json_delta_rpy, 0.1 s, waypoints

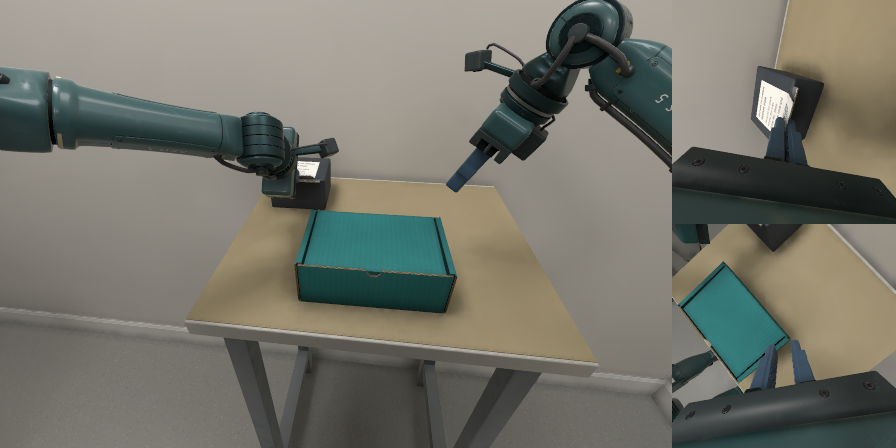R 557 -122 158, 19 37 -91, 88 -47 0, 20. L 663 162 92, 78 2 -62, -62 -1 -78, 2. Base. Camera 115 10 378, 81 10 -58, 12 -99 0

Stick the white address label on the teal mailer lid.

{"right": {"position": {"x": 0.5, "y": 0.2, "z": -1.0}, "rotation": {"roll": 0.2, "pitch": -0.3, "yaw": -0.1}}, "left": {"position": {"x": 1.8, "y": 0.3, "z": 9.8}, "rotation": {"roll": 0.1, "pitch": -5.2, "yaw": 0.0}, "grip": 0.01}, "base": {"forward": -0.3, "left": 0.0, "turn_left": 0.0}}
